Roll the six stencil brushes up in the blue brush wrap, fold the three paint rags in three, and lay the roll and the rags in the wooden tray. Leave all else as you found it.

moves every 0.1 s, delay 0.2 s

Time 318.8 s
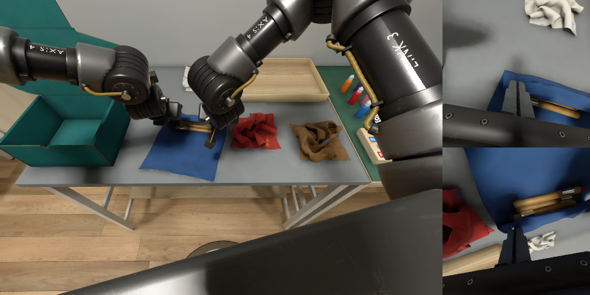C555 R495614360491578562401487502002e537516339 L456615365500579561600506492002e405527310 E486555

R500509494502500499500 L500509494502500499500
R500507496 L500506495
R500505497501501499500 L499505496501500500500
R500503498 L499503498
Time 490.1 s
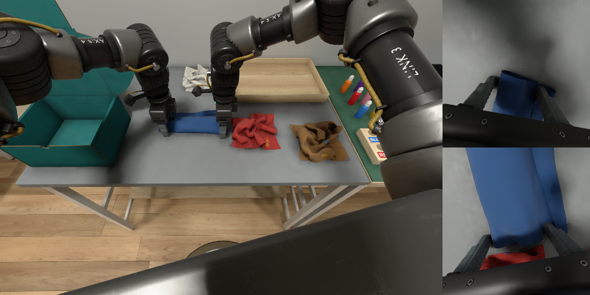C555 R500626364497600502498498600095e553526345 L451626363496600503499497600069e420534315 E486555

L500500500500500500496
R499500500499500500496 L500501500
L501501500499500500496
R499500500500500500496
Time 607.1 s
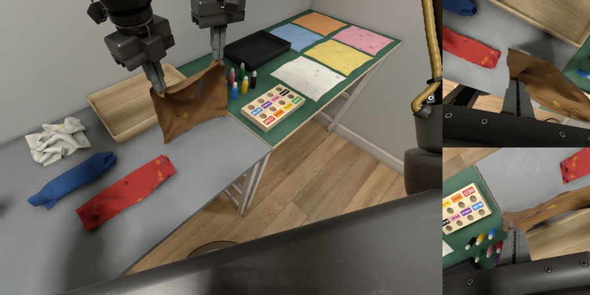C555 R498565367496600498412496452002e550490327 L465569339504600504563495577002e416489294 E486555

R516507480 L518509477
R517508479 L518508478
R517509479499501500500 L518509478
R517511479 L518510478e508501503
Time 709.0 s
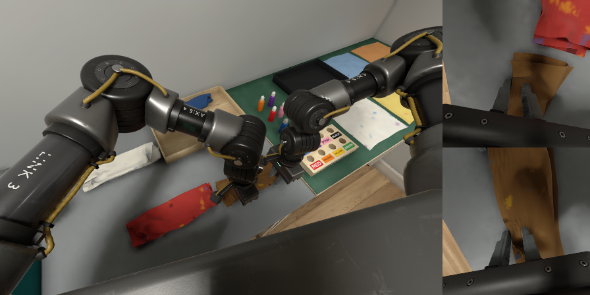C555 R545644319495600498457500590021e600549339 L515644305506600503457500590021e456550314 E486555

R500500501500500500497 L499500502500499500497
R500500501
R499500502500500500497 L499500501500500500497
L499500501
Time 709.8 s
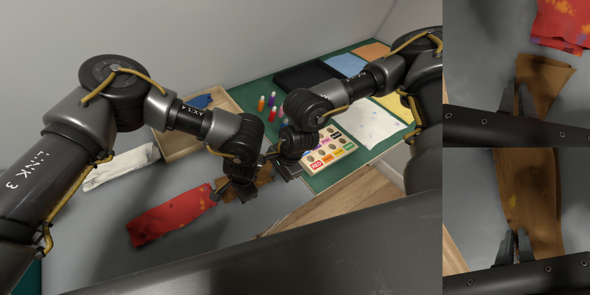C555 R545644320495600498457500590009e600549339 L514644306506600503457500590009e456550315 E486555

R500502502 L499502501
R500502502
R500502502 L499502502
R500502502500500499496
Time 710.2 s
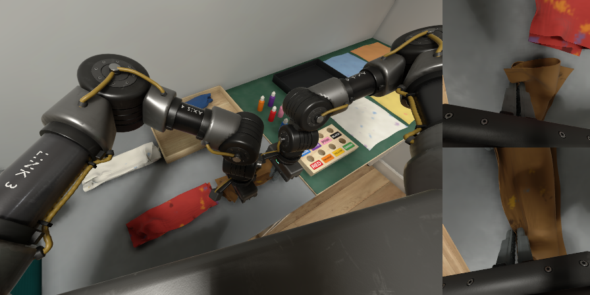C555 R544644321495600498457500590006e600549339 L514644307507600503457500590003e455550315 E486555

R500502501
hold
hold
hold
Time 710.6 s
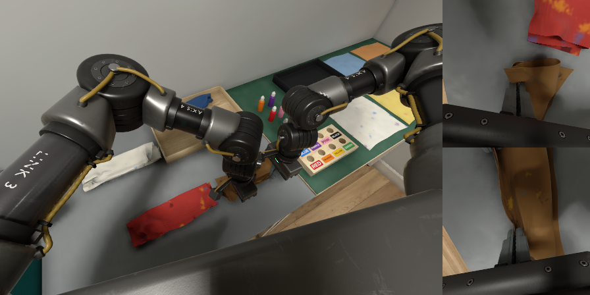C555 R544643322495600498457499590002e600548340 L514644307507600503457500590003e455550315 E486555

L499502500500500500497
R502505499499500500505
R502502500 L499499501
R502499500500500500500 L499496501501500501505
R501495501 L499492502
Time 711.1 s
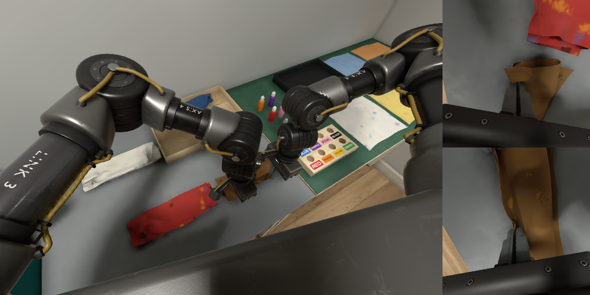C555 R544643322494600498457499590002e600548339 L514644307507600503457500590003e455550315 E486555

R499490502502500500500 L499488502501500501500
R498486503 L497485503502500501500
R497483504502500500500 L497483503502500501500
R496481506502500501500e499482499 L496481505502500502500
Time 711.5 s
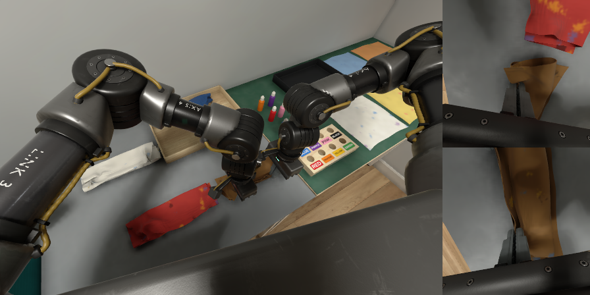C555 R544640322494600499457498590002e600545339 L513640308506600504456498590003e455546315 E486555

R495480507503500501500e499480499 L495480507503500502500e499478500
R495479508503500501500 L494479507
R494479508503500501500 L493479508503500501500
R493480509503500501500 L493480509503500502500
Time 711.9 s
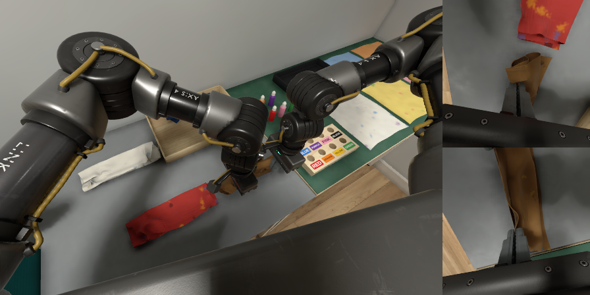C555 R542632324493600503457495590002e600538338 L512632310504600508457494590003e454538314 E486555

R492481511503500501500 L492481510503500502500
R491482512503500502500 L491482511503500502500e496477497
R490484512504499502500 L490484512503500502500e498472495
R490486512 L489485511503499502500
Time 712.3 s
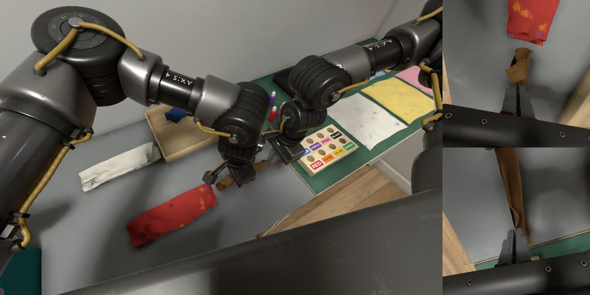C555 R539625328491599507457490590002e599532338 L509625314502599512457490590003e452531314 E486555

R490488512503499501500 L490487511503499501500
R490489512503500501500 L491490510503499501500
R492491510503500501500 L491492509
R494493507 L493493507502500501500
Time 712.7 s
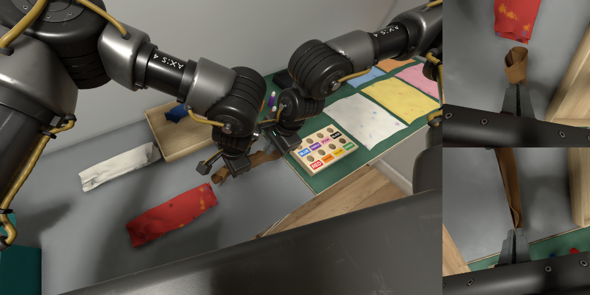C555 R535619333489599511456485589002e598529338 L505619319500599516456485589003e450524313 E486555

R495495505501499501500 L495494505
R497497503 L497497502501500501500
hold
L500500500
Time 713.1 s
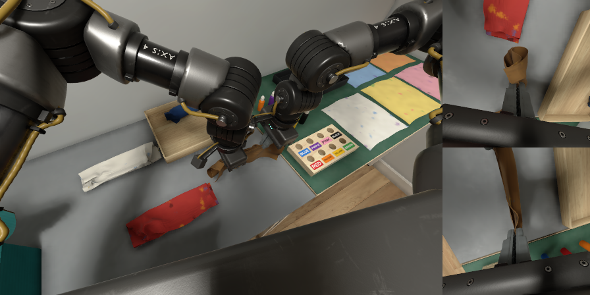C555 R533616336488598513456483588002e597527338 L503616321499598519456483588003e449522312 E486555

hold
hold
hold
hold
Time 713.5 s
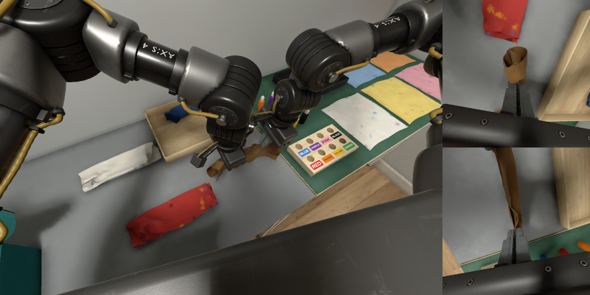C555 R533616336487598513456483588002e597527338 L503616321499598519456482588003e449522312 E486555

hold
hold
hold
hold
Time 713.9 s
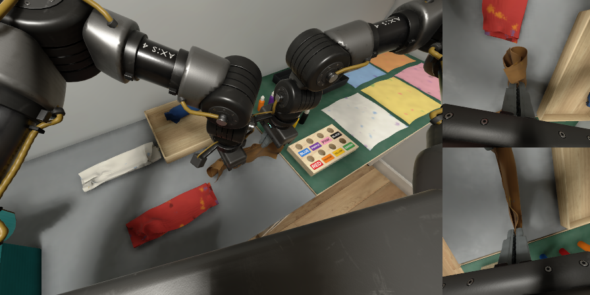C555 R533616336487598513456483588002e597527338 L503616321499598519456482588003e449522312 E486555

hold
hold
hold
hold
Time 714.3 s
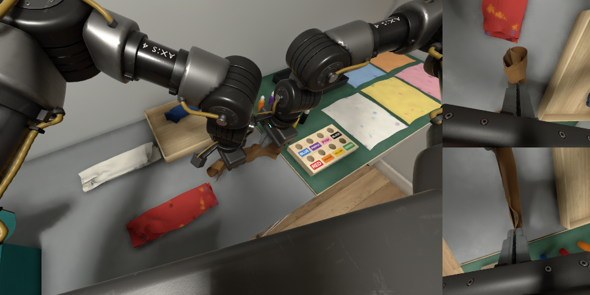C555 R533616336487598513456483588002e597527338 L503616321499598519456483588003e449522312 E486555

R497497504502500500500 L496498503501500501500
R494495508503500501500 L493495507502499501500
R490493512503500502500 L489493511503499502500
R487492514503499502500 L487491514503499503500
R485489517504499503500e493492500 L485489517504500503500
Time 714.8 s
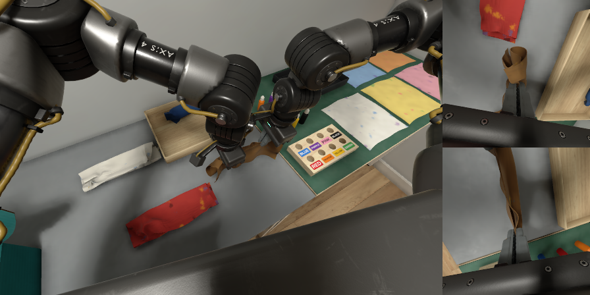C555 R531615338486598515456480588002e596527338 L501615323498598520456481587003e448521312 E486555

R482487520506499503500 L482487520505500503500e494486496
R479485524507499504500 L479486522507499504500e496477492
R477485526507499504500 L477485525507499505500e498475491
R475487530507499505500 L475487528507499505500e495483494
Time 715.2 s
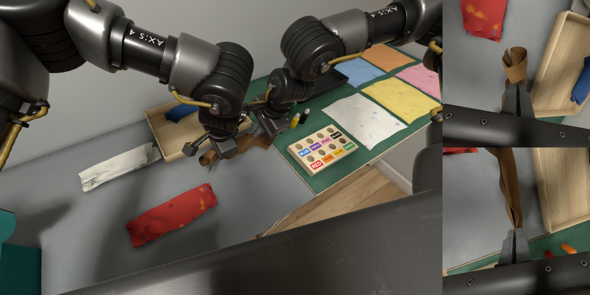C555 R524611345482596521456474586002e593524339 L495611330493596526456474586003e445515310 E486555

R474491532507499505500 L474491531507498504500e491492498
R473496533506499504500 L473496532506498504500e490498500
R473498534506499504500 L473498533506499504500e490500501
R473499534506499504500 L473499533506499504500e491502501
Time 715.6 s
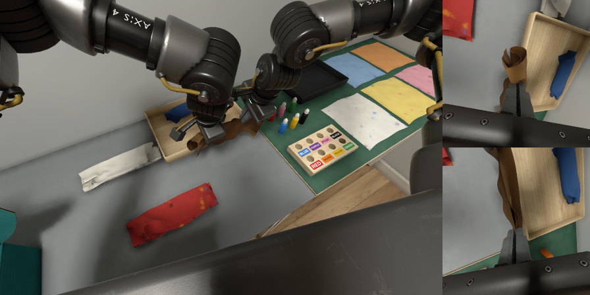C555 R514606358476593529456463582002e588524340 L485607342487593535456463582003e442511309 E486555

R473499534507499504500 L473499532506498504500e490504502
R473499534507499504500 L473499532506498504500e488509504
R473500534506499504500 L473499533506499504500
R474501534506499504500 L474501533506499504500
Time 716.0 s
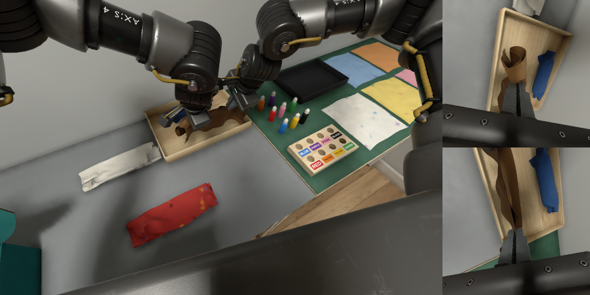C555 R504605371471589536457455578002e581527343 L474606355482589542457455578003e438512310 E486555

R474502534506499504500 L475501534506499504500
R476504534505499503500 L477504533505499503500
R478506533504499503500 L478505533504499502500
R480507532503500502500 L480506531503500502500
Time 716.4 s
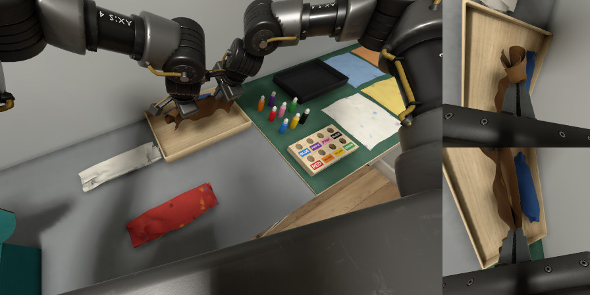C555 R493606385466584542459447574002e574532345 L464606369477584548459447574003e435516312 E486555

R482507530503500502500e481508503 L482506529503500502500e494519506
R484505526503500502500 L484505526503500502500e492521506
R486505523503500502500 L485505523503499502500
R487505520503500502500 L486504520
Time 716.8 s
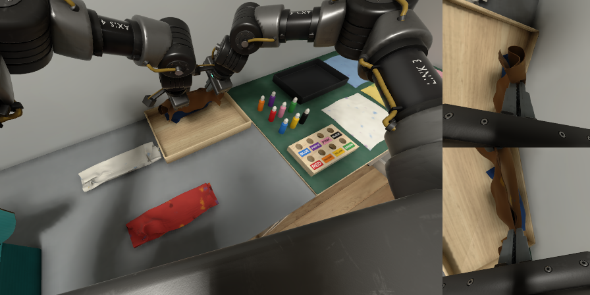C555 R486609398464582545460443571002e566535346 L457609381474582551460443571003e432523314 E486555

R489505518 L489504518502500501500
R491503516502500501500 L491503516502500501500
R493502513 L492502513e499510502
R494502509501500501500 L494502509501500501500e497511502
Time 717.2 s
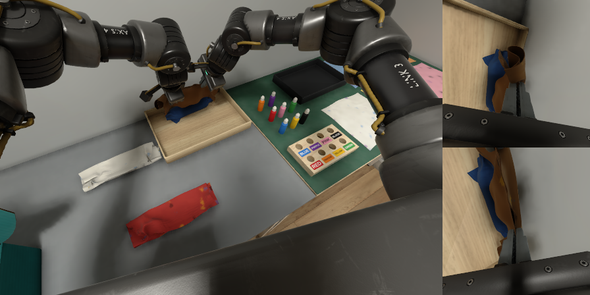C555 R481610406462580547461440570002e560539347 L451611389472580553460440569003e432528315 E486555

R496501507501500501500 L495502507501500501500e497510502
hold
R499500501
R500500500
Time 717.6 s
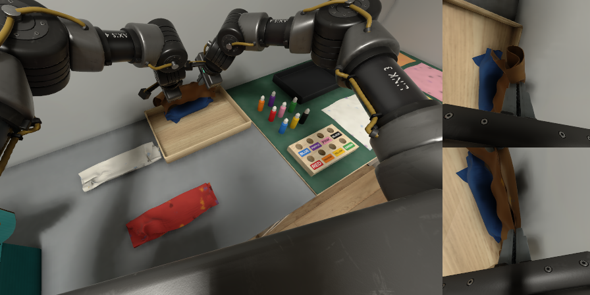C555 R478611410461578548461439569002e558540347 L449611393471579554461439569003e431531315 E486555

hold
hold
hold
hold
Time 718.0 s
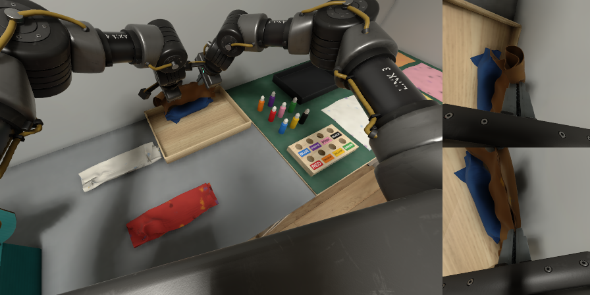C555 R478612410461578548461438569002e558540347 L449612393471579554461438568003e431531315 E486555

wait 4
R500503500 L500504500
R500508500 L500509500
R500514500 L500514500
R501518499 L500516499
R504518493 L503517493
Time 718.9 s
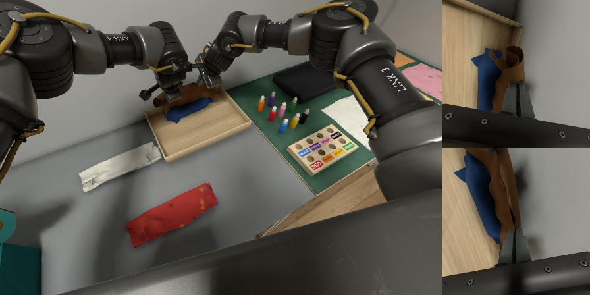C555 R478613410461578548461438569002e557542347 L449614393471579554461438569003e431533316 E486555

R507515488499500499500 L507516487499500499500
R510512483 L509513483
R511510482499500499500 L511511482498500499500
R511511481498500499500 L511510481498500499500
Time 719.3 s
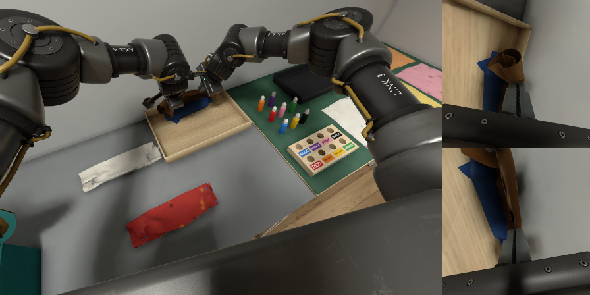C555 R480620407461579547461439569002e560546347 L451620390472579554461439569003e431537316 E486555

R511511482497500498500e509500500 L511511482497500499500
R510512482496500498500e507499500 L510513482496500498500e501503500
R509513484496500498500 L509513483496500498500e501503500
R509514486496500498500 L508513485496500498500e501506501
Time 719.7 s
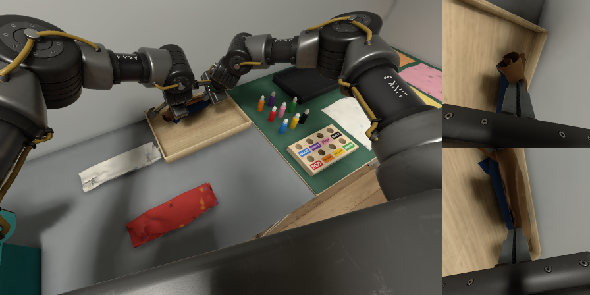C555 R484624399463581545460442571002e565546347 L455624383473581551460442571003e431538316 E486555

R508516487496500498500 L507516487496500498500e501509501
R506514490497500498500 L506515490496500498500e501509501
R504513492497500498500 L504513492497500498500e501506501
R503509494498500498500 L503509494e500504500
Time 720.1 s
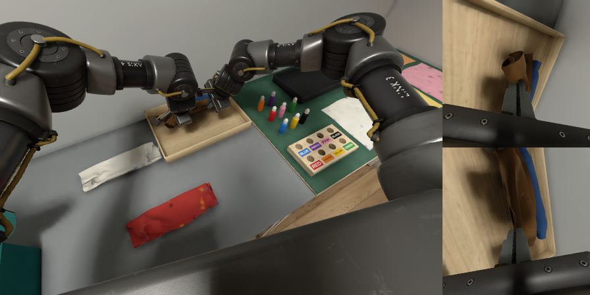C555 R487630394465584541458447574002e566548347 L458630377476585547458447574003e431541317 E486555

R502507495 L502507495499500499500
R502504497499500499500 L501504497
hold
hold
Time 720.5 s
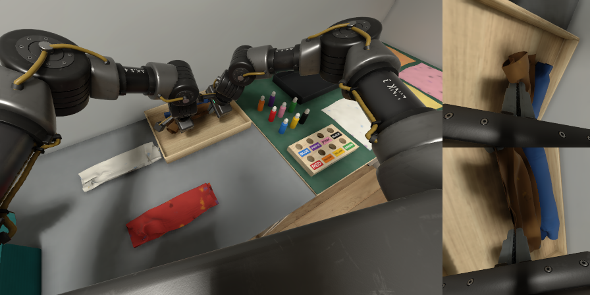C555 R489634391466586539457450575002e566549347 L459634375477586545457450575003e431542317 E486555

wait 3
L500500499
R501502499 L501503498499500500500
R502506497499500499500 L501506497498500500500
R503509495498500499500 L502508496498500499500
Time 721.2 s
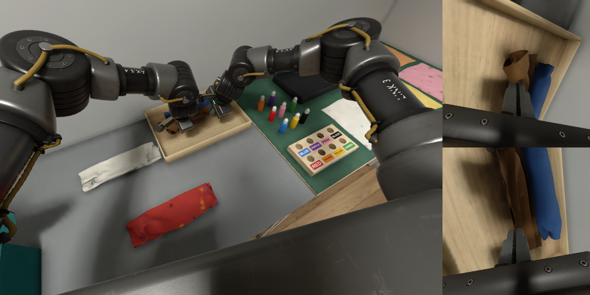C555 R489634391467586538457450575002e566549347 L460634375477586545457450575003e431543317 E486555

R503510495498500499500 L503509495498500499500
R503509495498500499500 L503509494498500499500
R503509495 L503509494498500499500
R503507495499500499500 L503508495
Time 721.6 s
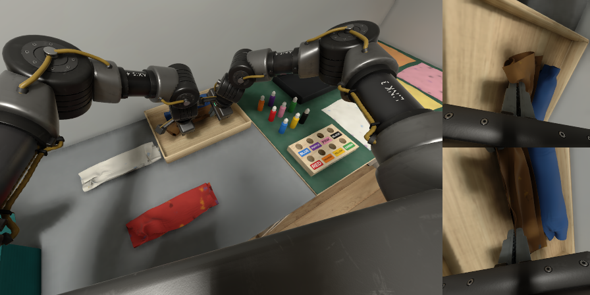C555 R490638390468587536457452576002e566551347 L461638373478588542457452577003e432545317 E486555

R503506496499500499500 L502506495499500499500
R502504497 L502504496
R502504497 L501503497
hold
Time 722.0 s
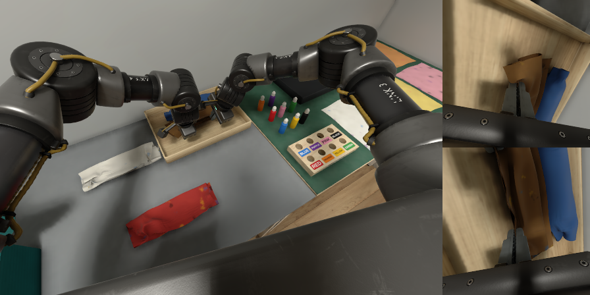C555 R491640388468588535456454577002e566553347 L462641371479589541456454577003e431547317 E486555

hold
L500500500
hold
hold
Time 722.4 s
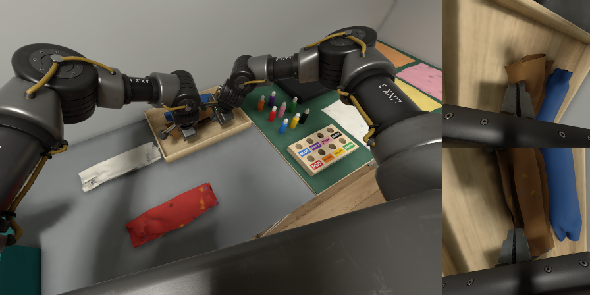C555 R491641387468588535456454577002e567553347 L462641371479589541456454577003e432547317 E486555

R501501498 L500500498
R502501497 L501500497
R502500497 L502500497
R502500497 L502500497
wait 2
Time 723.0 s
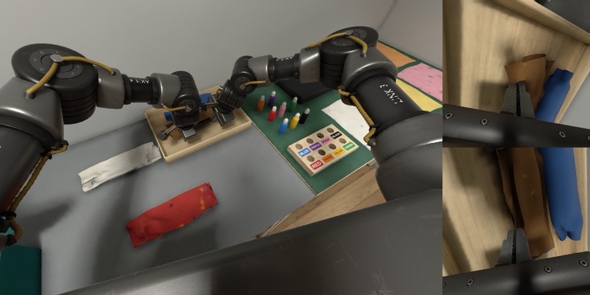C555 R492641386468588535456454577002e568553347 L462641370479589541456454577003e432547317 E486555

hold
R501500499499500500523 L500499499500500500523
R502499497 L501498497
R502498496 L502497496
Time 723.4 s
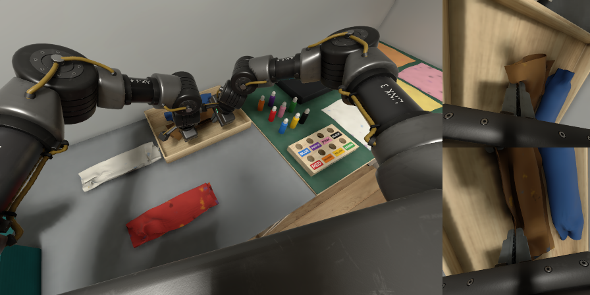C555 R492641386468588534456454577002e568553347 L463641369479589541456454577003e432547317 E486555

R501496497 L502497497
R501498497 L502498498
R501497498 L501498498
R501497498 L501497497
